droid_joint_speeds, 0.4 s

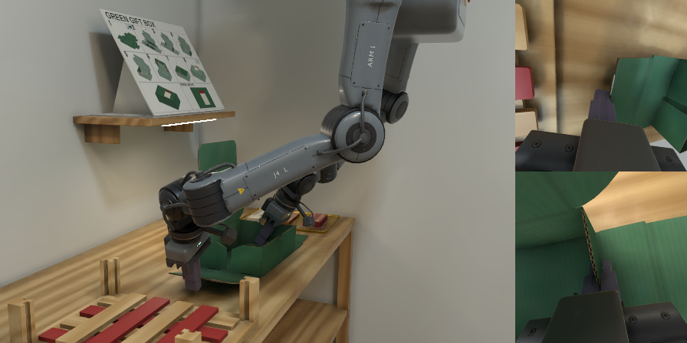R joints 13 28 -71 82 11 -47 66, 398 -123 820, 50 4 -86, 1 -100 -4, 6. L joints 1 -4 33 74 -54 -71 18, 381 274 836, 9 -34 -94, -1 -94 34, 0. Torso joints 656. Base. Camera -161 1187 1241, 40 -90 -16, -92 -40 1

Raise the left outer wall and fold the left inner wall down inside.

[0.03, -0.05, -0.05, -0.04, 0.07, -0.09, -0.06, 1.00, -0.01, -0.18, 0.13, 0.27, -0.21, -0.23, 0.12, 1.00, -0.001, 0.000, 0.000, 0.000]
